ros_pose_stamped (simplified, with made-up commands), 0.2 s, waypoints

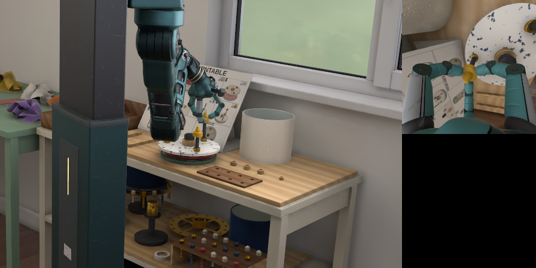R 451 274 913, 20 5 -98, -92 35 -17, 26, tips 0 -21 136, 19 11 136, -18 10 136. Base. Camera -869 -1530 1449, 57 78 -25, 82 -57 6
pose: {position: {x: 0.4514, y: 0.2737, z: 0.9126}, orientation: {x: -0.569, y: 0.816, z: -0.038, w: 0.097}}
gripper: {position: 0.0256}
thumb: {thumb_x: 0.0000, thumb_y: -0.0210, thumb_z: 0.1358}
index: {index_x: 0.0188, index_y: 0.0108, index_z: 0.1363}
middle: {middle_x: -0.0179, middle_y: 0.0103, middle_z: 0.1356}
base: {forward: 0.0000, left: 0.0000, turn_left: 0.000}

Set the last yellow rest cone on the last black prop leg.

pose: {position: {x: 0.4519, y: 0.2732, z: 0.9115}, orientation: {x: -0.570, y: 0.815, z: -0.051, w: 0.090}}
gripper: {position: 0.0111}
thumb: {thumb_x: 0.0000, thumb_y: -0.0070, thumb_z: 0.1259}
index: {index_x: -0.0002, index_y: -0.0022, index_z: 0.1193}
middle: {middle_x: 0.0001, middle_y: -0.0016, middle_z: 0.1220}
